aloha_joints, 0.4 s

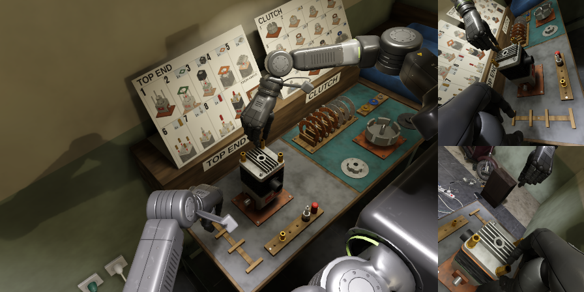R joints 93 29 -93 84 121 -65 -54, 464 -34 1082, 0 -1 -100, -19 98 -1, 10, tips 15 29 125, 16 64 126, 6 44 74, -10 40 66, -21 39 59. L joints 103 81 -101 129 102 -54 -16, 339 237 1092, 0 0 -100, -50 87 0, 13, tips 15 -27 124, 15 -67 126, 7 -43 74, -10 -40 66, -21 -39 60. Torso joints 393. Base. Camera -42 435 1787, 58 -37 -72, -62 -78 -10
[1.792, 1.414, -1.758, 2.244, 1.784, -0.947, -0.275, 0.13, 0.015, -0.027, 0.124, 0.015, -0.067, 0.126, 0.007, -0.043, 0.074, -0.010, -0.040, 0.066, -0.021, -0.039, 0.060, 1.617, 0.511, -1.628, 1.462, 2.118, -1.127, -0.940, 0.10, 0.015, 0.029, 0.125, 0.016, 0.064, 0.126, 0.006, 0.044, 0.074, -0.010, 0.040, 0.066, -0.021, 0.039, 0.059, 0.393, 0.000, 0.000, 0.000]

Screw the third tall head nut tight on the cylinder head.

[1.792, 1.415, -1.758, 2.246, 1.784, -0.948, -0.274, 0.13, 0.015, -0.028, 0.124, 0.015, -0.066, 0.126, 0.007, -0.043, 0.075, -0.010, -0.040, 0.066, -0.021, -0.039, 0.060, 1.582, 0.178, -1.577, 0.972, 2.188, -1.794, -1.871, 0.10, 0.015, 0.029, 0.125, 0.015, 0.064, 0.126, 0.006, 0.044, 0.074, -0.010, 0.040, 0.066, -0.021, 0.039, 0.059, 0.393, 0.000, 0.000, 0.000]
